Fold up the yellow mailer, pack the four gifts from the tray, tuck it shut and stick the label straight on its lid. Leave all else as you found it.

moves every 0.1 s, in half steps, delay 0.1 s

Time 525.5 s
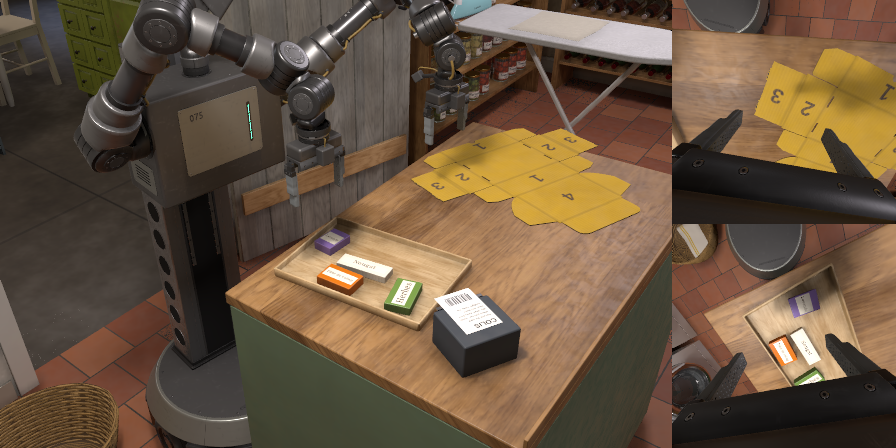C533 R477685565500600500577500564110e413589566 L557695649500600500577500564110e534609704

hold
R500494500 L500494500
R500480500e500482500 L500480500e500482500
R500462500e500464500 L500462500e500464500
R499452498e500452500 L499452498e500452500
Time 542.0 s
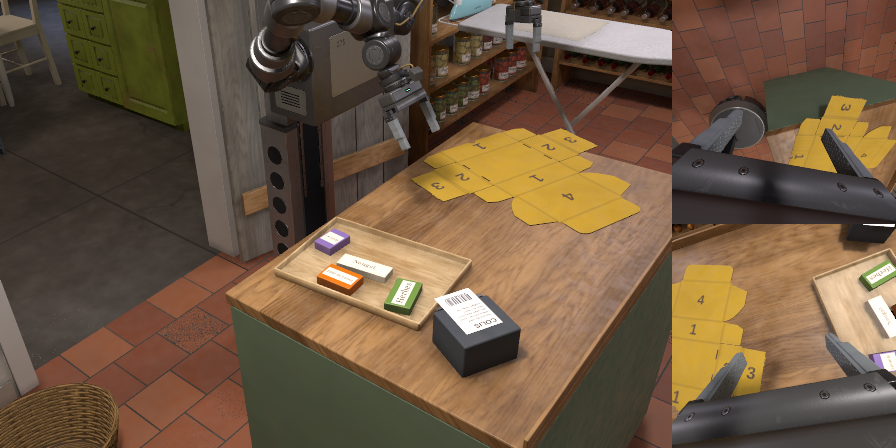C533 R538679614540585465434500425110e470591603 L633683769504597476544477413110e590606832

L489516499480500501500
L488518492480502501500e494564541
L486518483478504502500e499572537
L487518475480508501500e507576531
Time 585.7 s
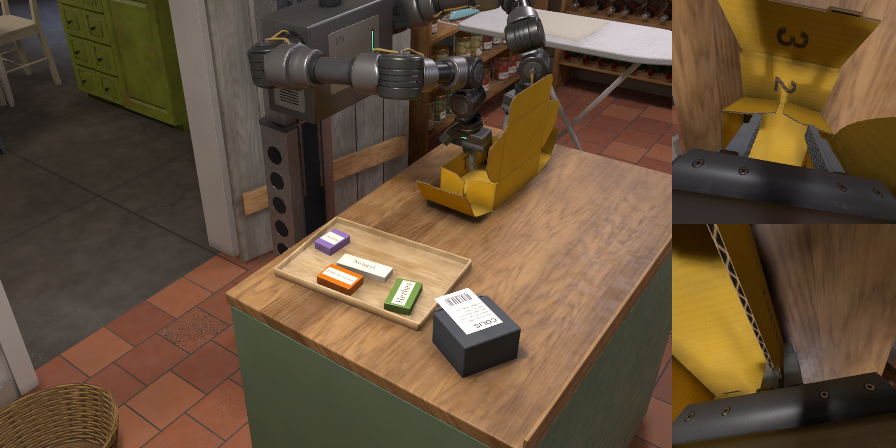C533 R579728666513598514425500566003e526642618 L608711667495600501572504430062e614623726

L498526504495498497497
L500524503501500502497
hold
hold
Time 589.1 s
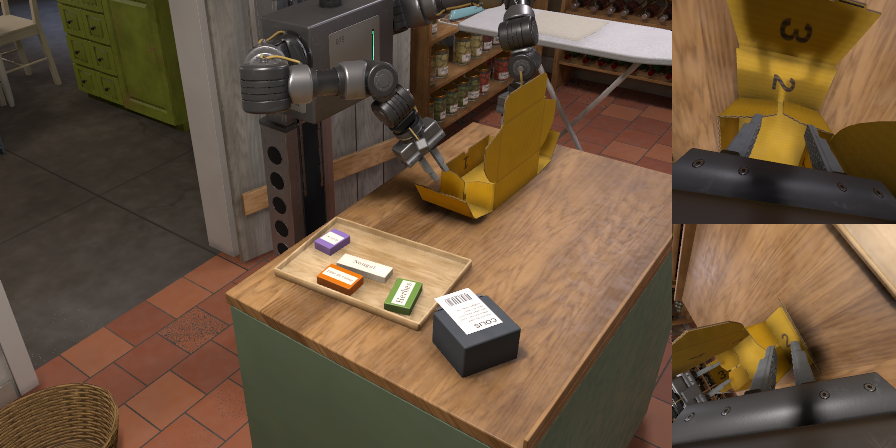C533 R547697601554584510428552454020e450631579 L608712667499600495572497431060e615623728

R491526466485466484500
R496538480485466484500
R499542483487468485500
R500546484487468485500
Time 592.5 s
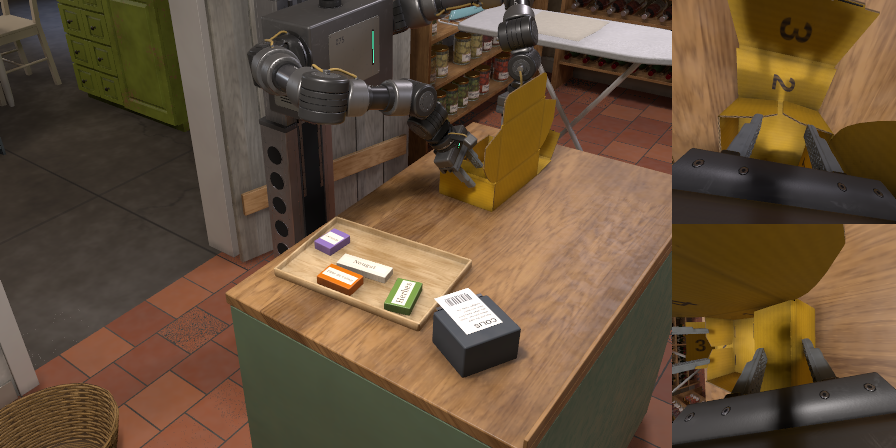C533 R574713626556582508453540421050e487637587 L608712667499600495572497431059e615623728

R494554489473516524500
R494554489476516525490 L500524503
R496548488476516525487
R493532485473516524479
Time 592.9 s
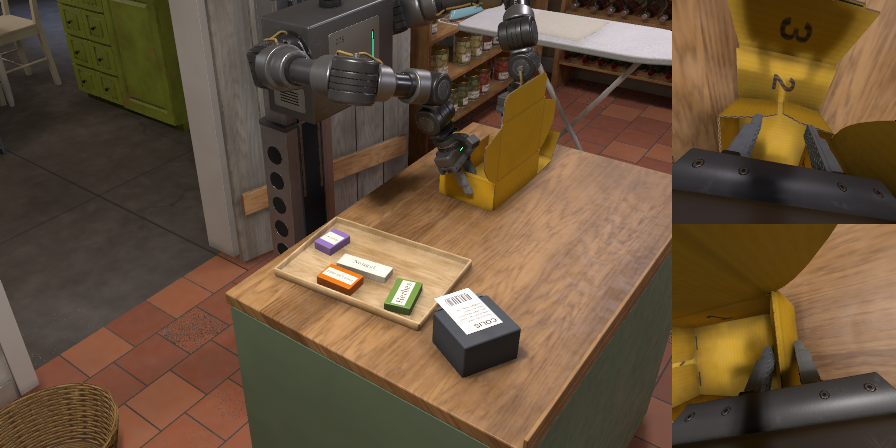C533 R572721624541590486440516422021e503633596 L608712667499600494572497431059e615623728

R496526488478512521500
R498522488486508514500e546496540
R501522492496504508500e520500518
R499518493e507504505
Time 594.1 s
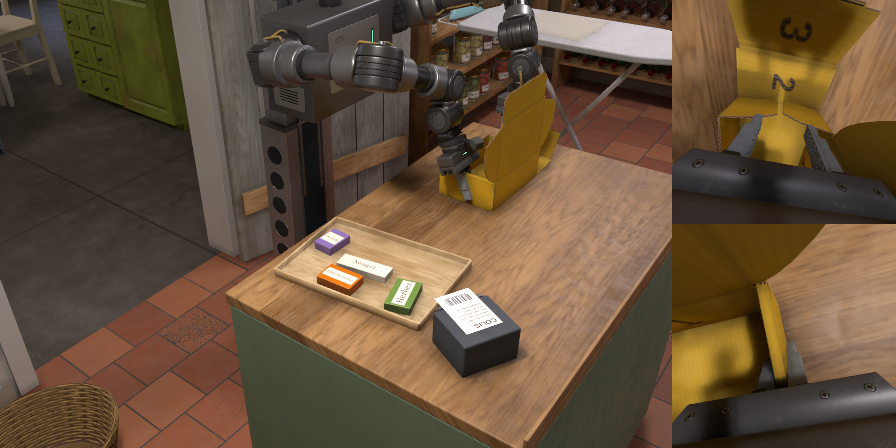C533 R571726623530592474434500425009e513633605 L608712667499600494572497431059e615623728

R502556493
hold
R504548489
hold
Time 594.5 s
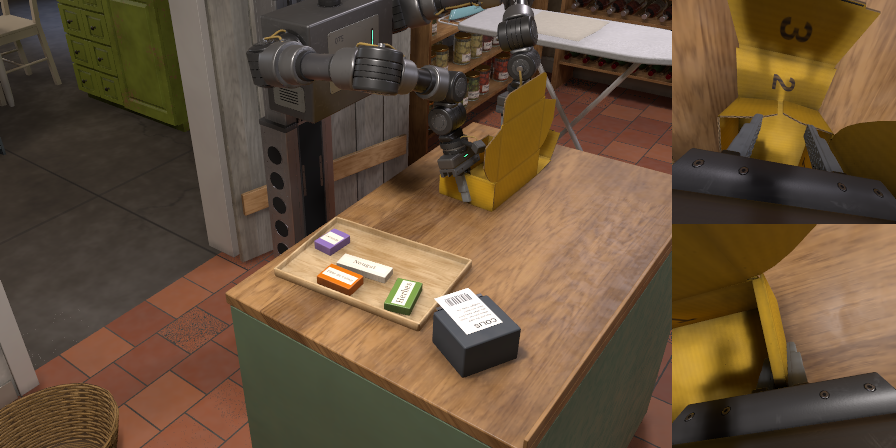C533 R570727624527594477434500425010e513634604 L608712667499600494572497431059e615623728

hold
hold
hold
R504524492496500495500
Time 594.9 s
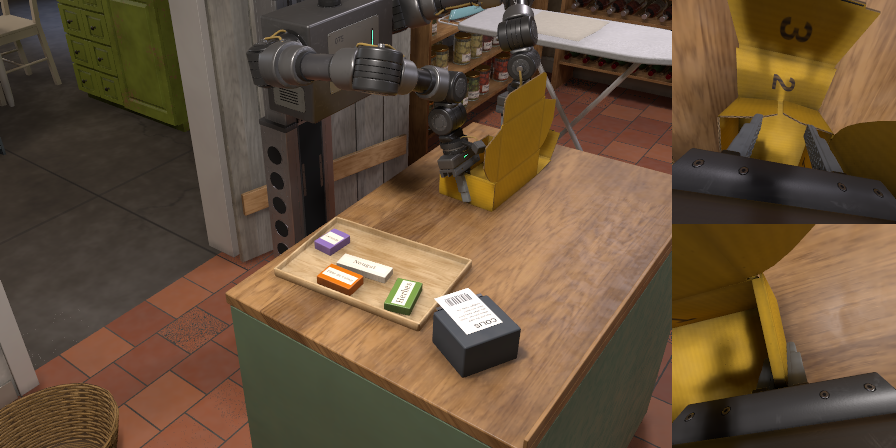C533 R570727624527594477434500425009e513634604 L608712667499600494572497431059e615623728

R502506496499500498500
R502500496497500497500
R505500496
hold
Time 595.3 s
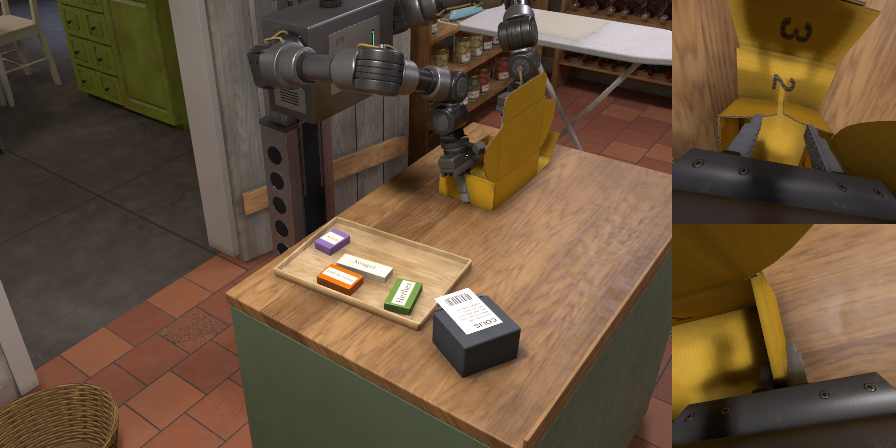C533 R570727624525595479434500425009e513634604 L608712667499600495572497431059e615623729

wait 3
R503502495
hold
hold
R505504493497500497495 L500480503
R505506493497500497495 L501444504501504502494
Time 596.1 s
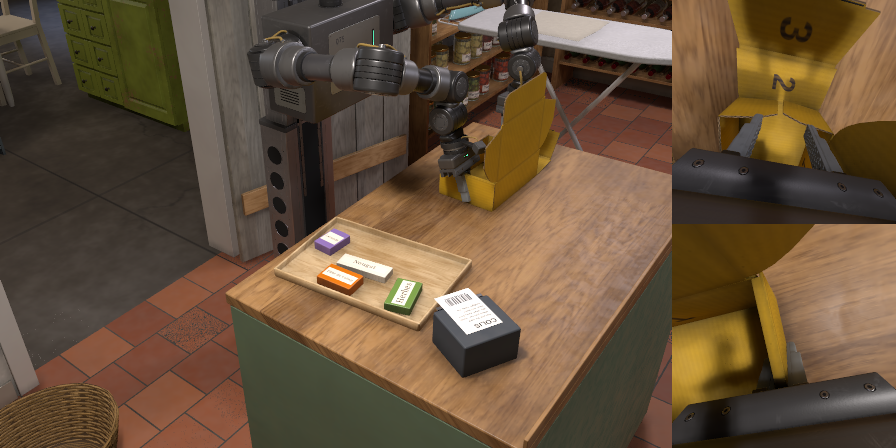C533 R570727624525594478434500425009e512634604 L608712667498600495572498431059e615622729

R502506496497500497495 L502440509495516497500
R499506498 L501466517488528492488
L502488522486536489500
L502494522484536487494
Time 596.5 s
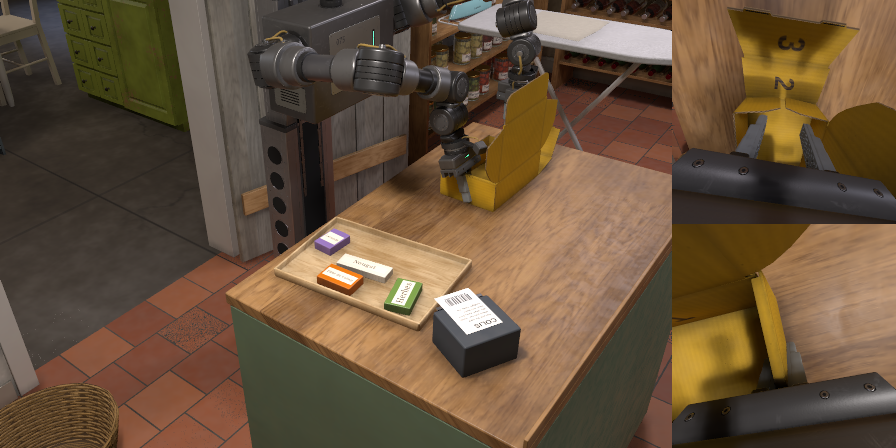C533 R571727623526594478434500425009e512633604 L608702670501600490562492422046e616616736

L501492520484536487500
L501490520486536489493
L501490520486536489500e510492551
L502492522486536489494
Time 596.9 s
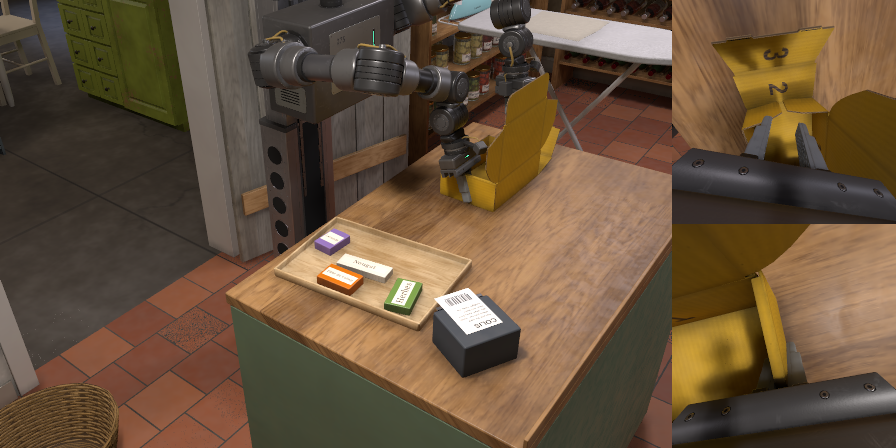C533 R571727623526594478434500425009e512634604 L608700674506598479539478411033e619615747

L502492522486536486500
L502492522486536486496
L511492522486536489500
L526494525486536489500
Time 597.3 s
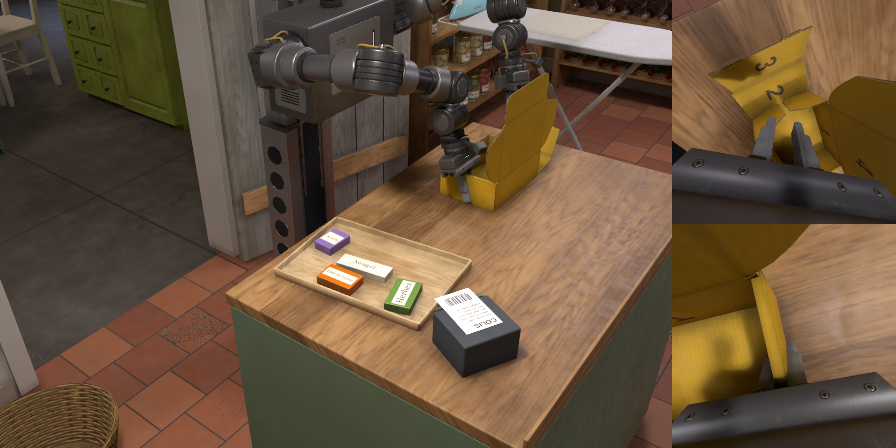C533 R571727623525594478434500425009e512634604 L608698678508594467513466407023e622615759

L542496530486536489500
L552498535486536489500
L556496537486536489500
L556496537484536487497e502528591
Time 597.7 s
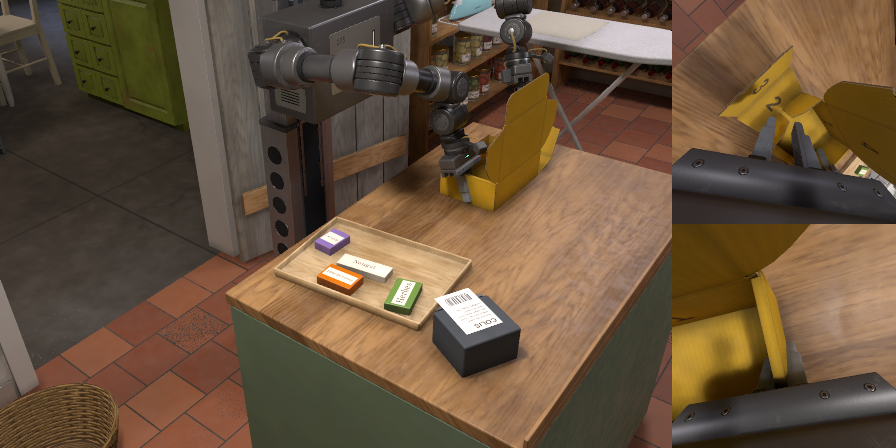C533 R571727623525594478434500425009e512634604 L617697685506589456487457411023e625622776

L555496535484536487500e499530584
L552498532484536487500e495530573
L546508527484536487500e497540562
L538520521484536487500e496538549
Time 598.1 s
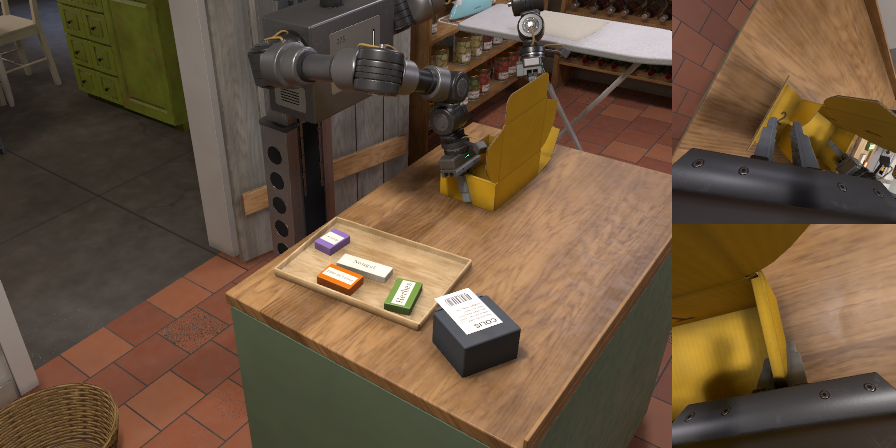C533 R571727623525594478434500425009e512634604 L628697692501584445461450423020e624628792

L526532513487536487500e501542536
L519542508487536487500e502540524
L515546503484536487500e501536514
L511550501486534489500
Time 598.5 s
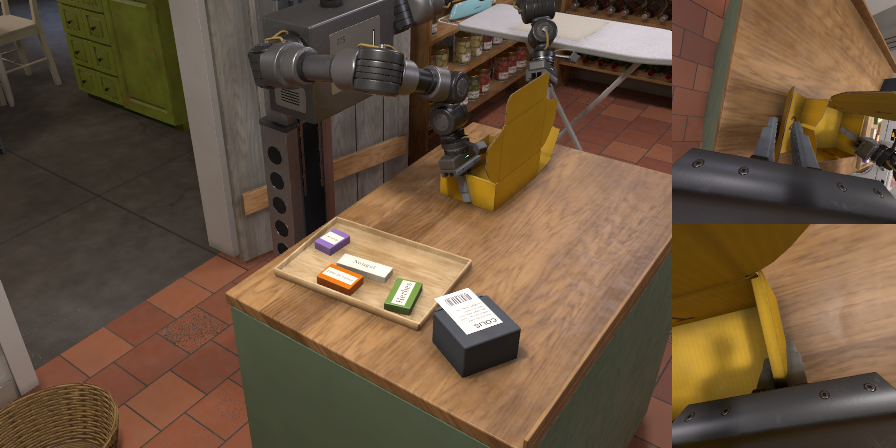C533 R571727623525594478434500425009e512634604 L633703695493578438439448440020e624636798

L494564487490524490500
L479574471493512495500
L479554474
L491522489
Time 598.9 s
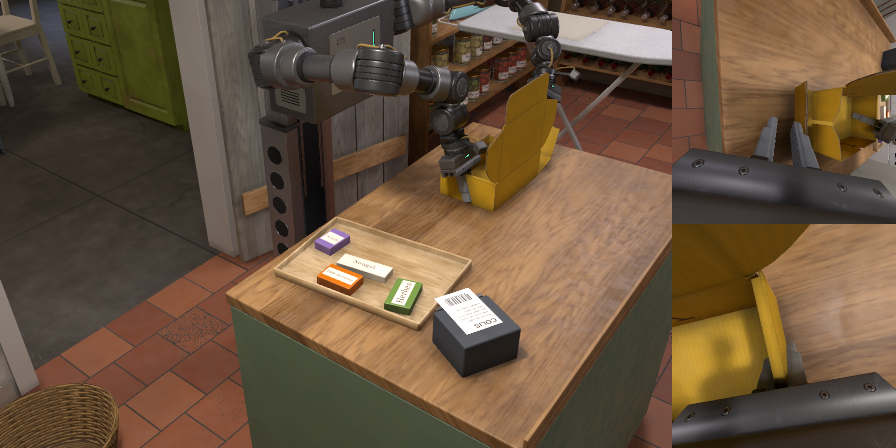C533 R571727623525594478434500425009e512634604 L632717691488575434428448454020e626643794

L499500498500500500500
hold
hold
L486490483
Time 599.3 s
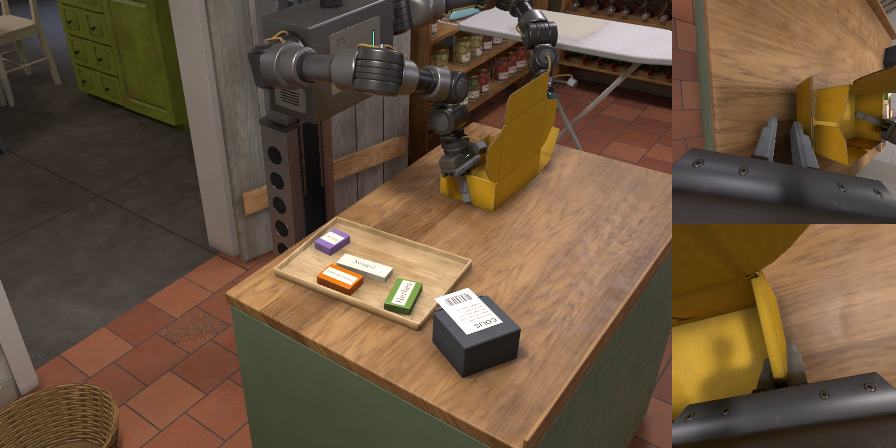C533 R571727623525594478434500425009e512634604 L631717691487574434428447454020e626643794

L473480467503500500504
L463468458
R499506498497500497500 L462464456500498500517
L461464455500498500500
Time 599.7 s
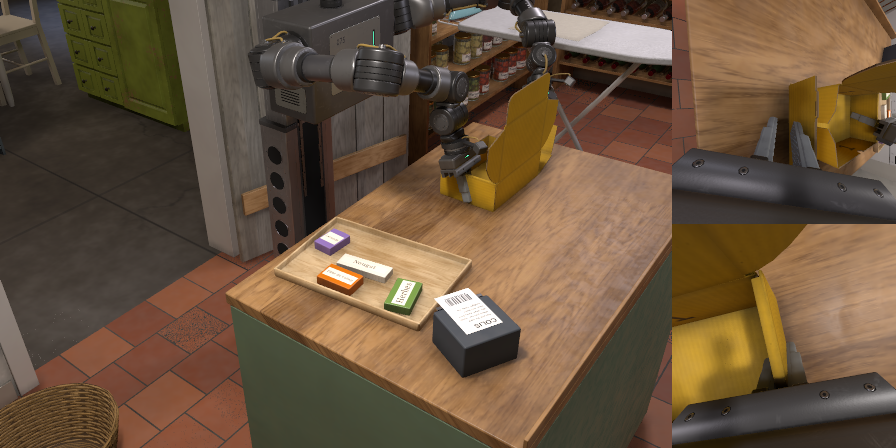C533 R571727623525594478434500425009e512634604 L626713685488575435429448453031e627640788

L459470453502500499519e504472451
L455480449505500496500
L454492447505498496514
L454502447502500499500
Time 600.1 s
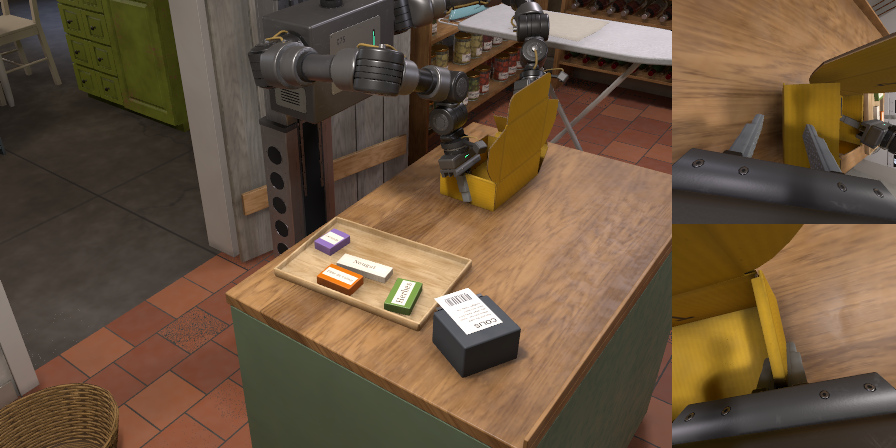C533 R571727624526594478434500425009e512633604 L618707675490576436428450452062e628635777

L455508449495502504495
L457512450
L463516458
L475520469509496492500e494484435
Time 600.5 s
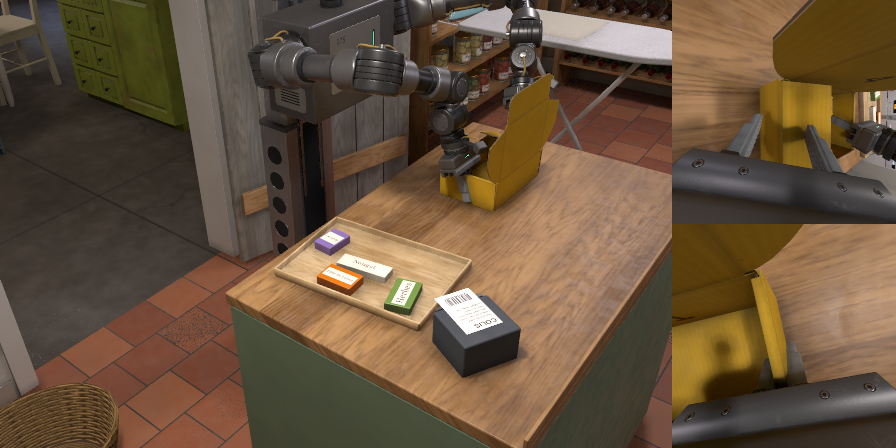C533 R571727623525594478434500425009e512634604 L609709665488575435429448453059e629637767

L486526483520488484490
L496534495528484477500
R502506499 L500544503529484476478
L509550508529484476500
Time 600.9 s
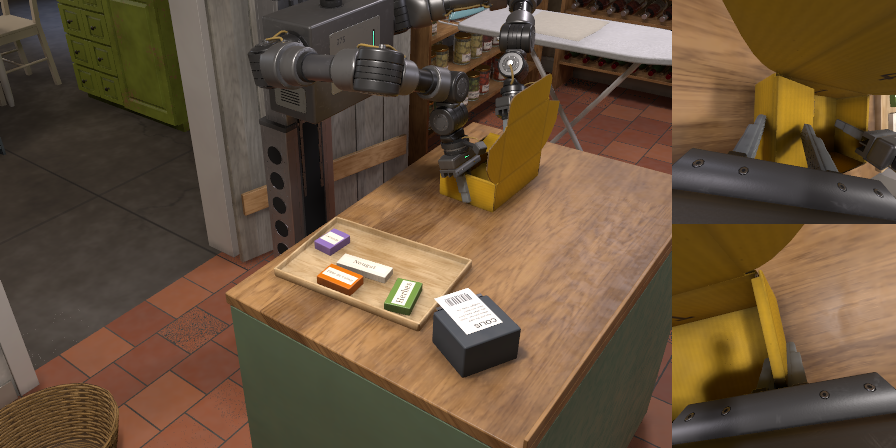C533 R570727623525594478433500425009e512634604 L607714662502584445428463441045e625630751

L509552511528486477490
L509546508526484479487
L512530511526484479480
L511522507522488482500
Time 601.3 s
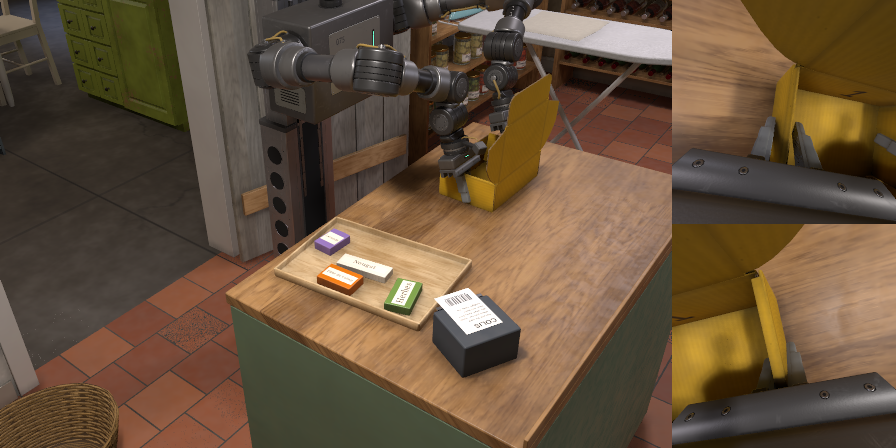C533 R570727623525594478434500425009e512634604 L608721665522590463431488429016e619626734

L509520505517492489500
L508518504509494495500
hold
L505512503503500500497
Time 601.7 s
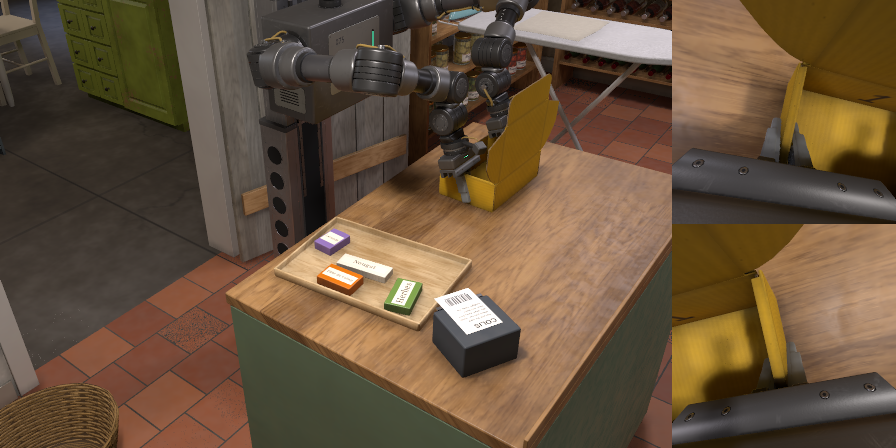C533 R570727623525594478434500425009e512634604 L609722665531591473435500424010e615625727

L505512503
L504522502
L504534502501498502500
L504542502
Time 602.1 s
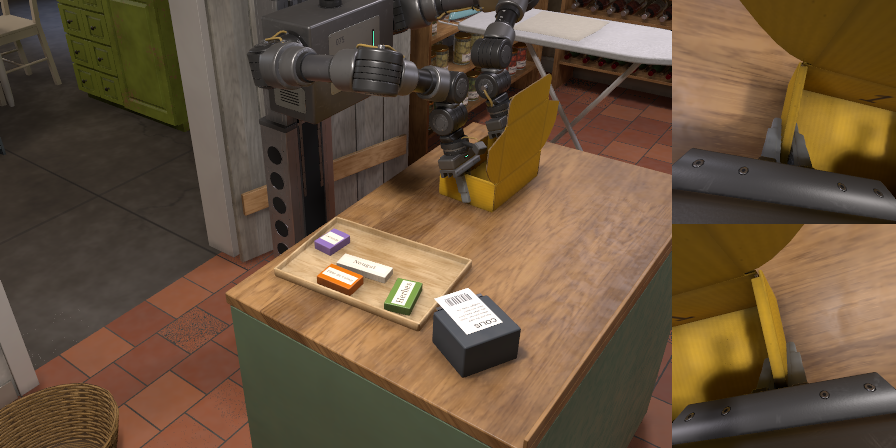C533 R570727623525594478434500425009e512634604 L609723665531591473434500425009e615627726

L504546502
L504548502e502528490
L504556502
L507552502
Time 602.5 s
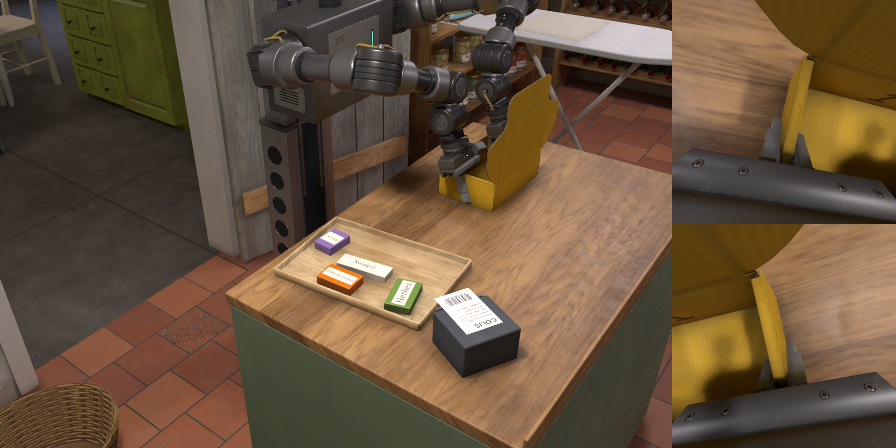C533 R570727623525594478433500425009e512634604 L609726666530592474435500424010e616628726

hold
hold
hold
hold
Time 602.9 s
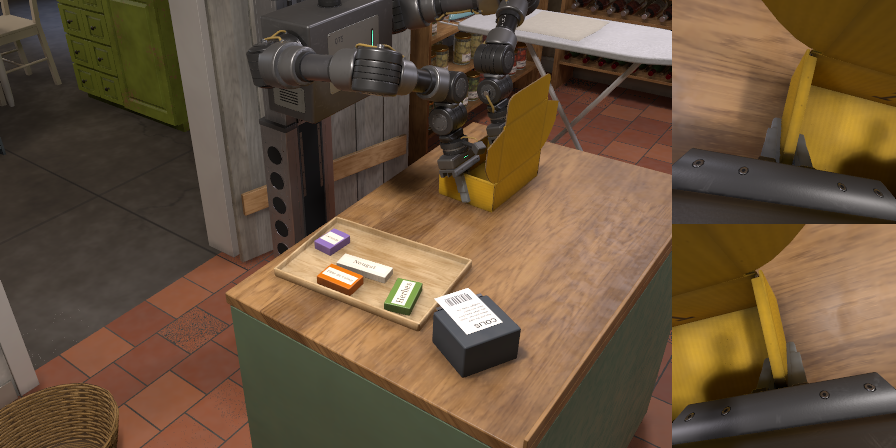C533 R570727624525594478433500426009e512634604 L608727666527593476435500424010e616628726

L506522498496500495500
L502504499499500498500
L500498497499500498500
hold
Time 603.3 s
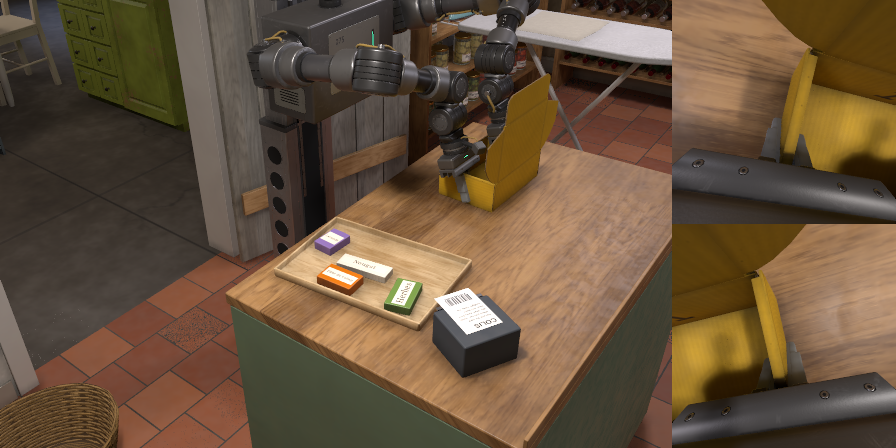C533 R570727623525594478434500425009e512634604 L608727666526594478435500424010e615628725

hold
hold
hold
R504508499499500498517 L502500496496500498517
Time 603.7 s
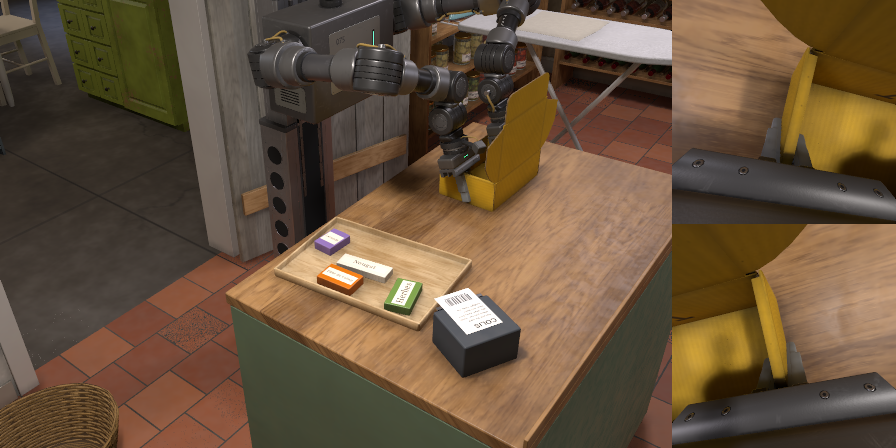C533 R570727623526594477434500425009e512633604 L608727666526594478435500424009e615628725

hold
hold
hold
hold
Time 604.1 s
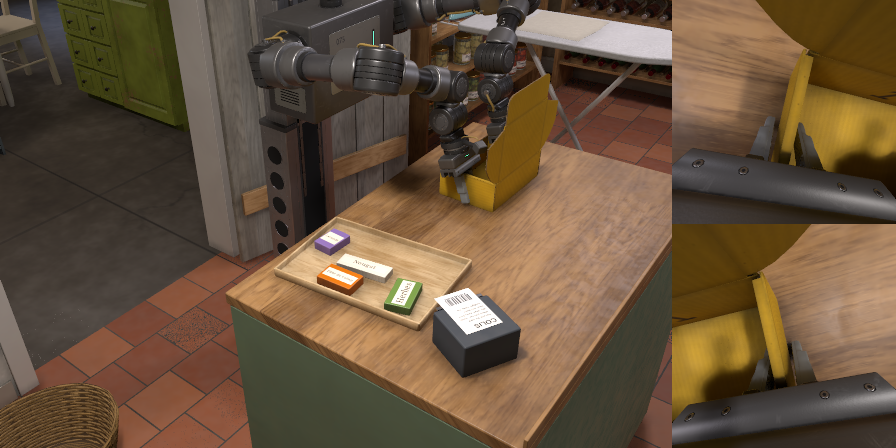C533 R570727623526594477434500425026e512633604 L608727666527593476435500424026e615628726

hold
R498484501497500497500 L500480503
R493442504495500494500 L494440508497500497500
R488404504494500492504e479426506 L487402513495500494504
R484388505492500494500e475414510 L483390517495500494500
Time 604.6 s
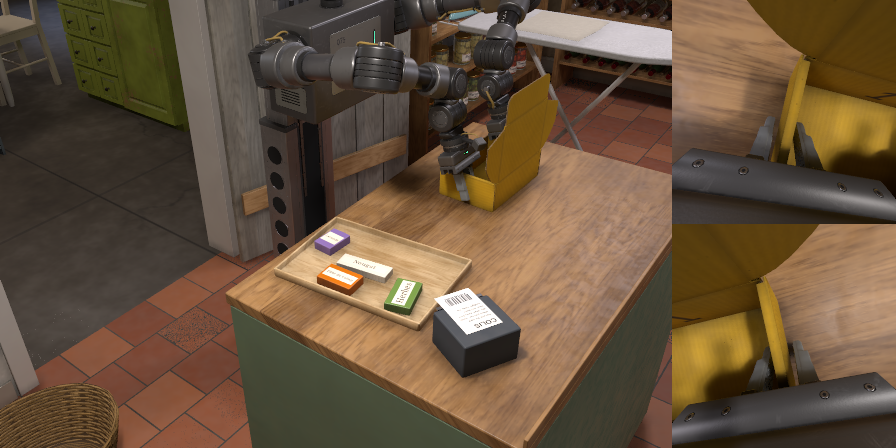C533 R570720623528593476434501425026e510626604 L608720666528593475434500424026e614620729

R476412483495508497509e467434501 L488408517495502497500
R466458443499522498500e457470479 L500446516494508505500
R457496409503534500505e452484470 L511474514493512511500
R454508396503540500500e450484471 L516482513492514512500
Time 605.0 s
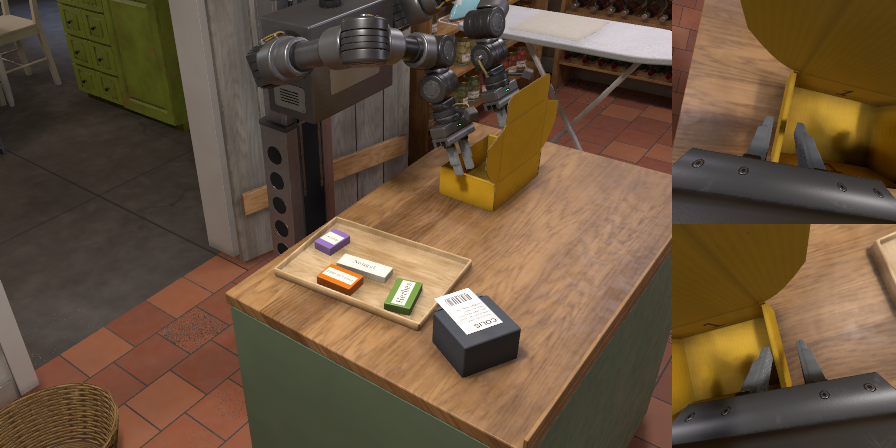C533 R564706617528592471427500432040e501617601 L606703670527592470432496427030e615612739

R452506400503540500505e454492473 L511482517492514512500
R450502401501540502500e455502470 L508480519490514510500
R449500400501540502505 L508478519490512510503
R450504401501540502500 L510480518492514512500
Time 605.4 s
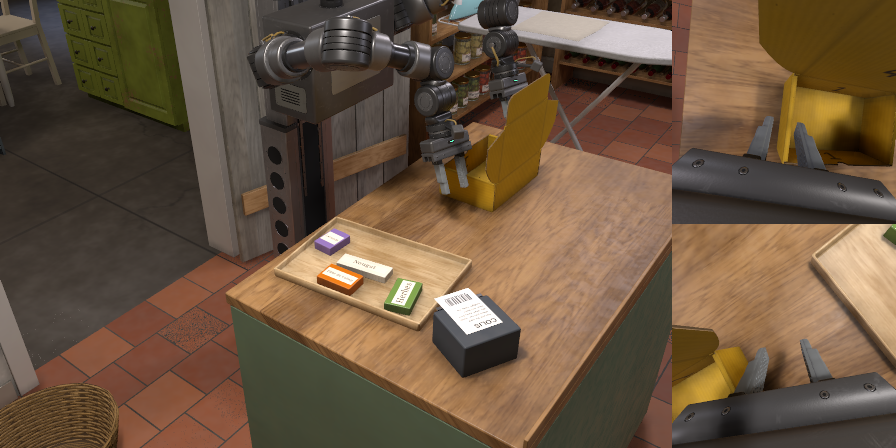C533 R554706596518592466411501455050e492616595 L608699674517591462426487434030e620613753

R451506398503540500505 L511480517492514512500
R453504401503540500500 L511480517492514512500
R450502401501540502505 L510480518492512512500
R450502401500540500500e473510486 L510478518492514512500
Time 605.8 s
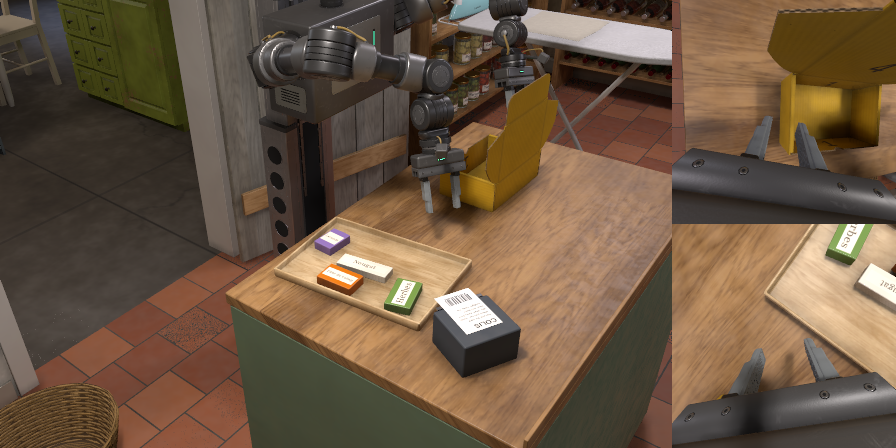C533 R545707576508593464402501482060e484619590 L610695677505590456421477443033e623616766

R449504402501540502505e477510488 L511480520492514512500e504510556
R450504401501538502500e483514488 L511480520490514510500
R450502401501538502505e490516490 L510478518490512510503
R452504403500540500500 L510478518492512512500
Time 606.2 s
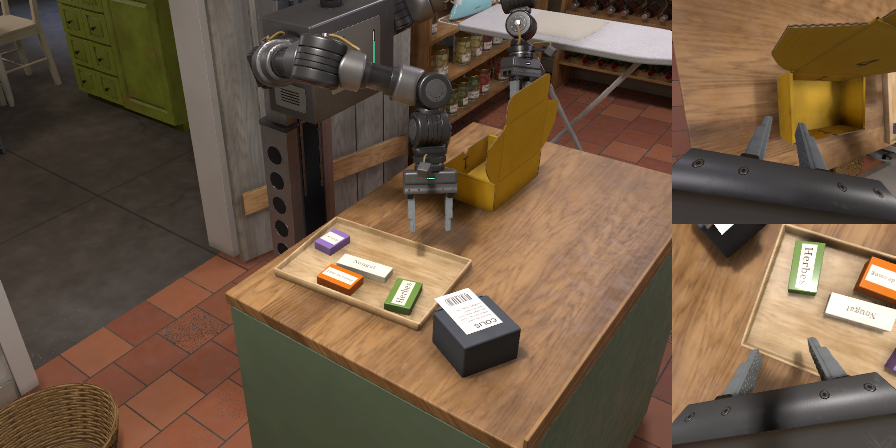C533 R534708556497594465400500509070e480622588 L612691681494587450419467452033e624619777

R452502403500540500505 L510478518492514512500
R452502403501540502500 L511478520492514512500
R461502424501530502500 L507484515492510509500
R481500461500516500500 L504492507497506505500
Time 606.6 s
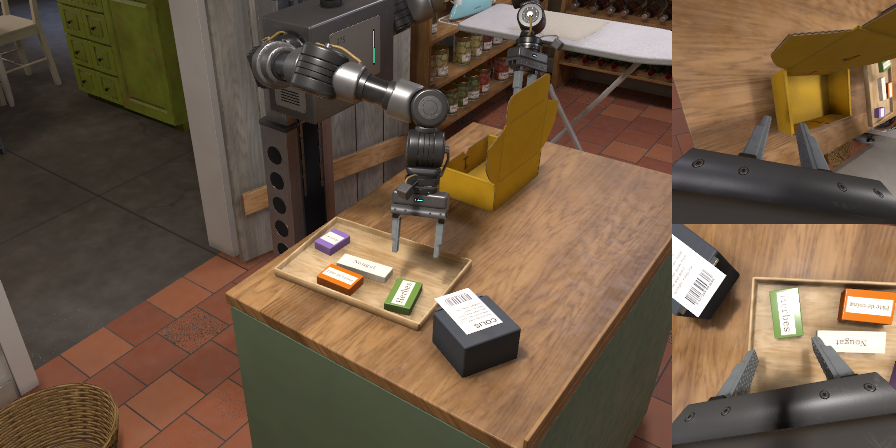C533 R524709536487594469407500536075e483628587 L614686685483583447418458462036e624622785

hold
hold
hold
hold
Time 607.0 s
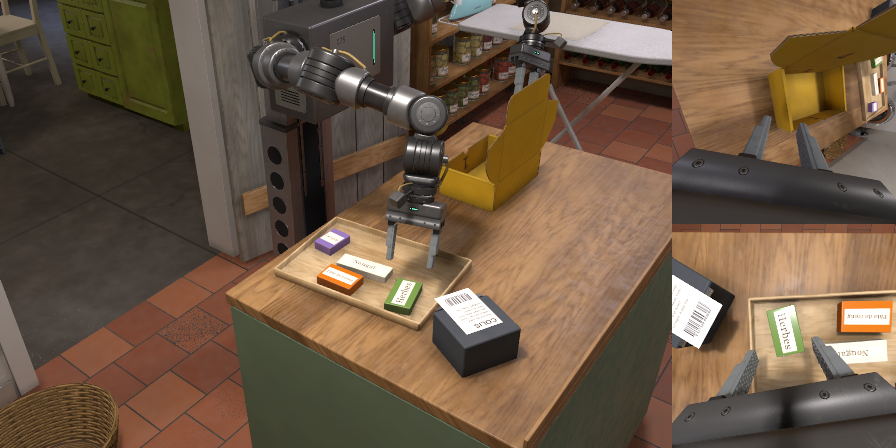C533 R523709533486594469408500540075e484628587 L615686685480582446418456464036e624622785

hold
R500500503 L498500501
L497498503
R497498503 L497498503
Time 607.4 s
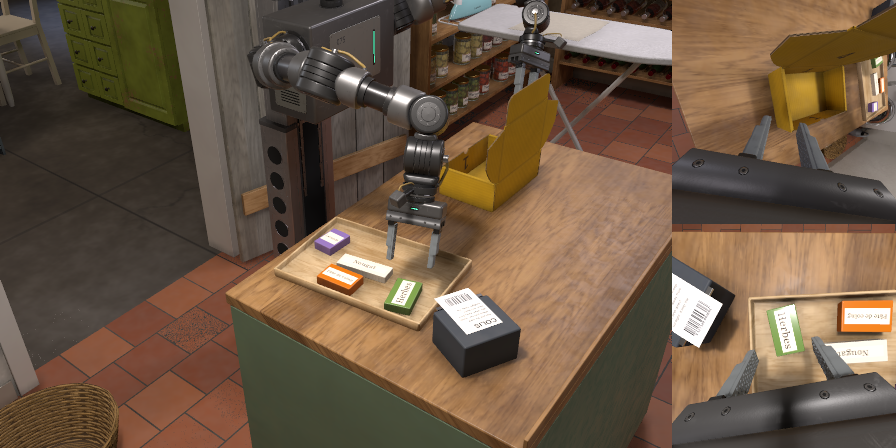C533 R523709534486594469408500540075e484628587 L614686685480582446418456464036e624622786

hold
hold
hold
R492528491
R488554482
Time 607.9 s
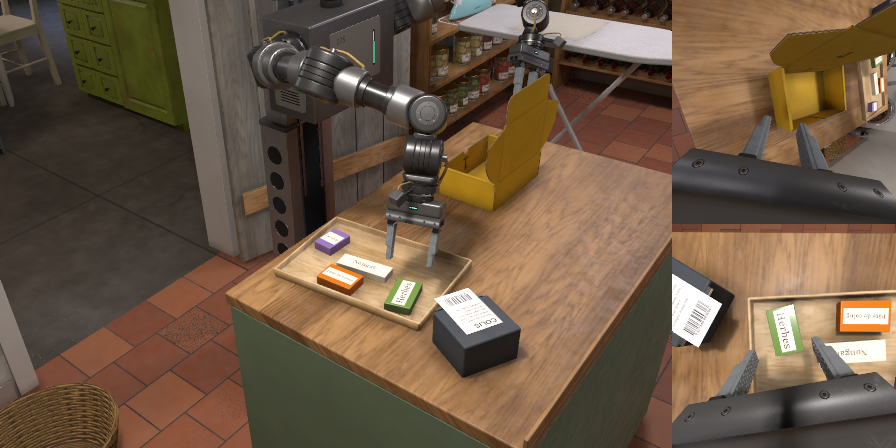C533 R523709534486594469408500540075e483629587 L614686685480582446418457464036e624622786

R484570477
R488568476499498498500
R489558480
R493542488
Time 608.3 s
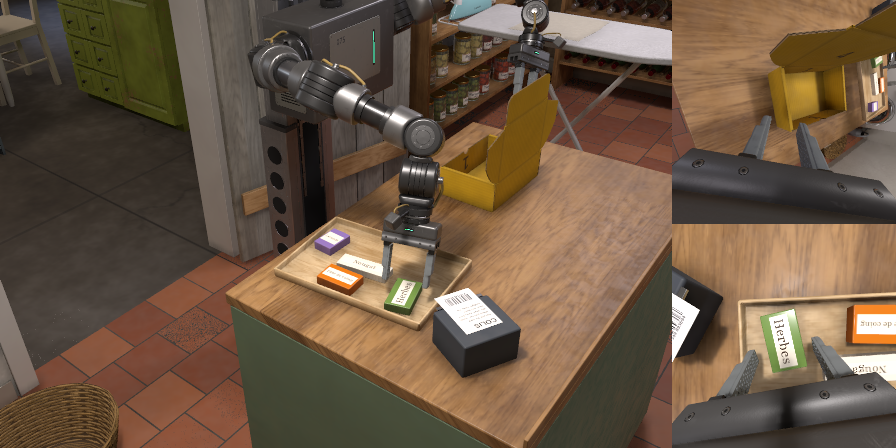C533 R520722529487594469408500539075e483638585 L614686685480582446418457464036e624622786

R498522494
R500506497
hold
hold
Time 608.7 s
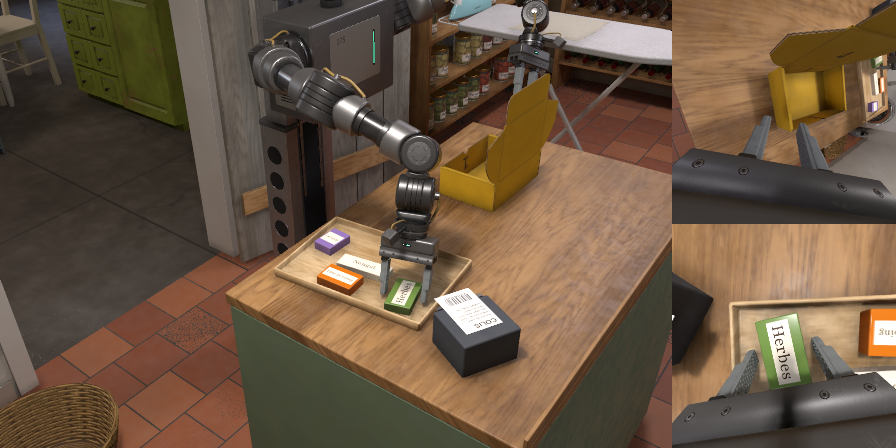C533 R519726528487594468408500539075e483640585 L614686685480582446418457464036e624622786

R498500501500500500496
hold
R500500500
R500498500500500500496
hold
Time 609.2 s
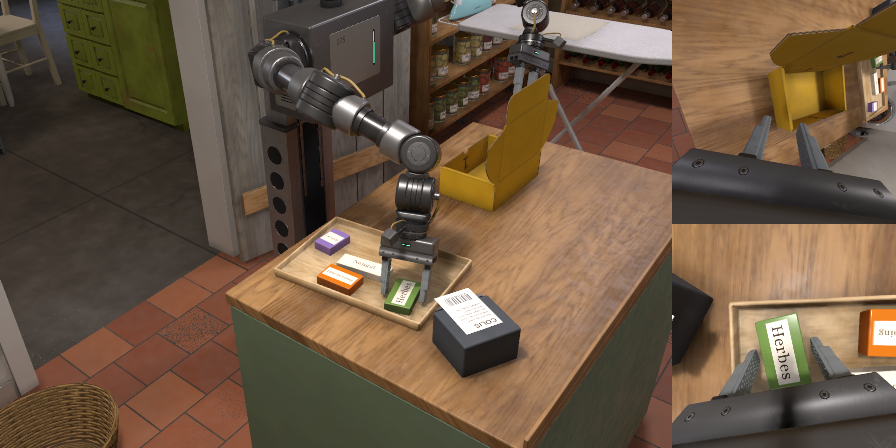C533 R519726528487594468408500539067e483640585 L614686685480582446418457464036e624622786

R500500500500500500496
hold
R500500500500500500496
hold
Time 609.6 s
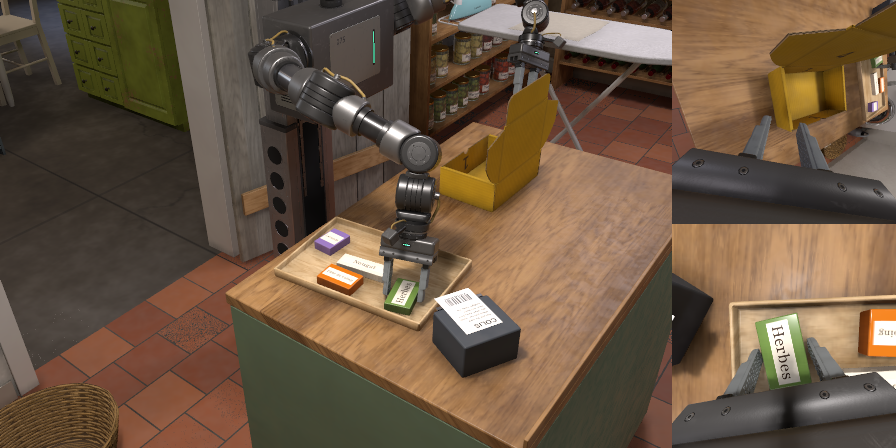C533 R519726528487594468408500539059e483640585 L614686685480582446418457464036e624622786

R500500500500500500496
hold
R500500500500500500496
hold
hold
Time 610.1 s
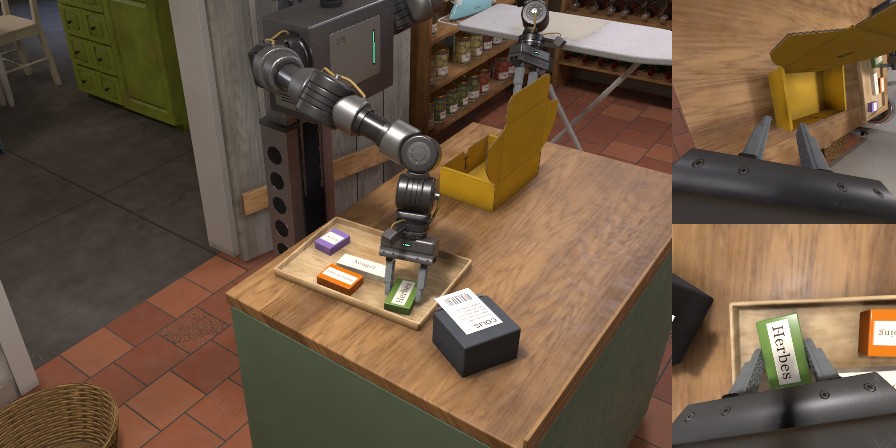C533 R519726528487594468408500539053e483640585 L614686685480582446418457464036e624622786

R500492500
R500480500500500500496
R500452500
R500420503
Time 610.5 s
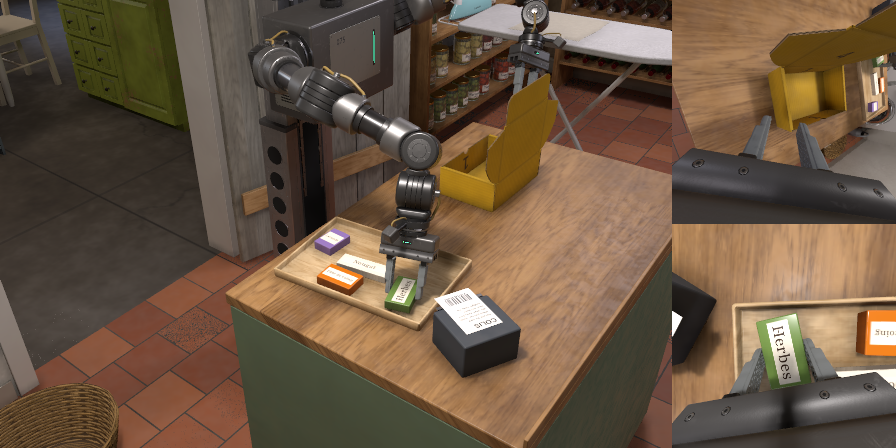C533 R519722528487594468408500539053e483637585 L614686685480582446418457464036e624622786

R500420503
R498454501
hold
R500502497
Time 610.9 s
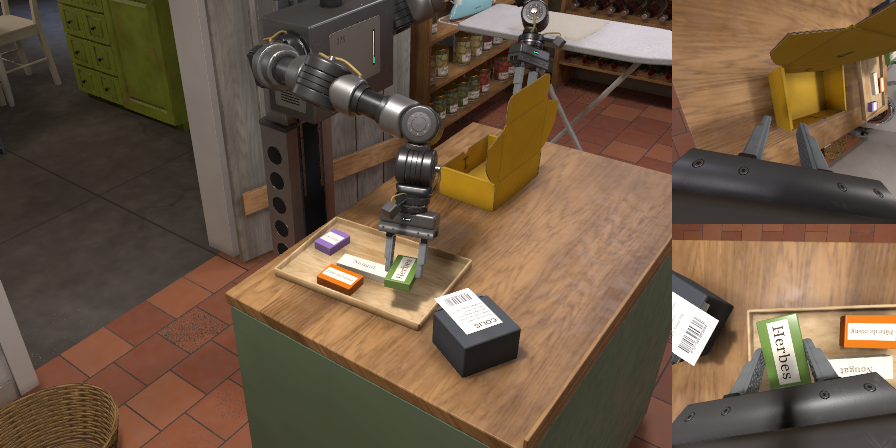C533 R519711528487594468408500539053e482631586 L614686686480582446418456464036e624622786

hold
R502498506500498500500
R515488537500484500500
R531478570500470500500
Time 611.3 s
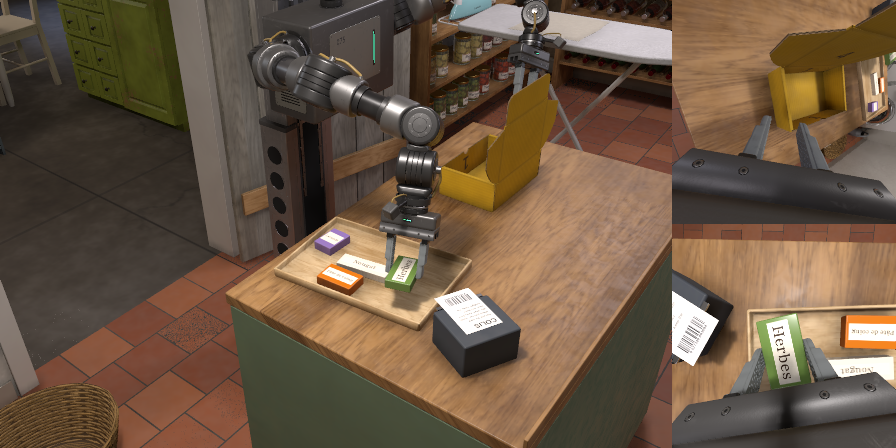C533 R521711530488594468407500536053e481630585 L614686685480582446418457464036e624622786

R539472589500462500500
R539472592500460500500
R539478592501460502500e484468505
R539486592503460500500e494470508
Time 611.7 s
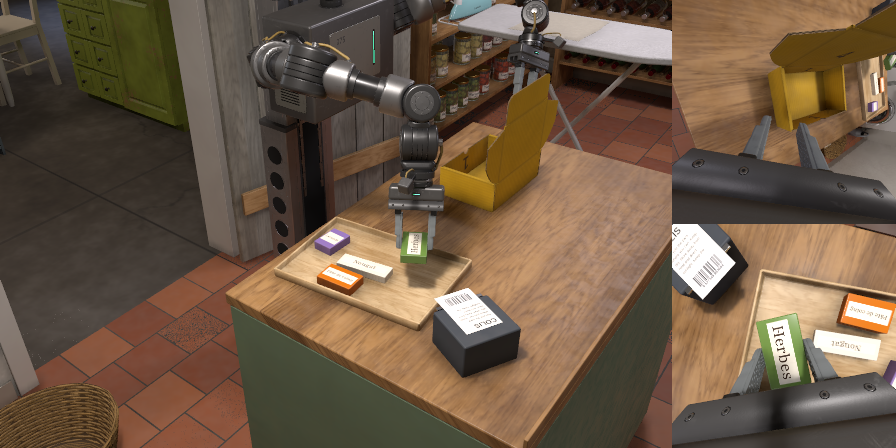C533 R528706548497594465400500509053e475623586 L614686686480582446418456464036e624622786

R540492594503460500500
R539494592500460500500
R540494594500460500500
R540494594502460499500
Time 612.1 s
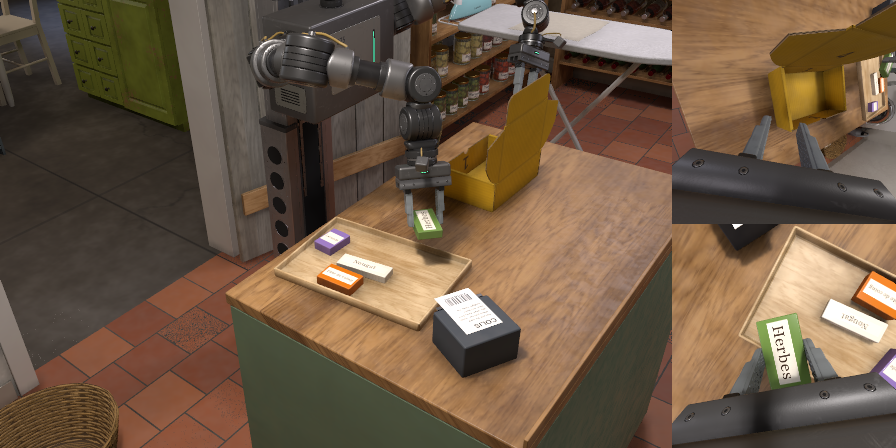C533 R536704567507594466402500481053e476619587 L614686685480582446418456464036e624622786

R540494594503460500500
R540494594501460502500e527482517
R540494594500460500500e531480519
R539494592500460500500e531484519
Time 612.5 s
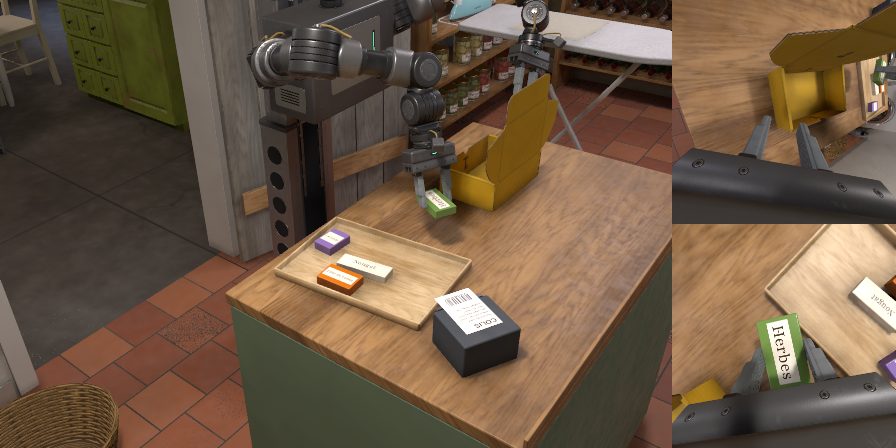C533 R545703586516594469411500454053e481615590 L614686685480582446418457464036e624622786

R537494593501460502500e534488519
R539494595501460502500e537486524
R542494595502462499500
R545496593502466499500
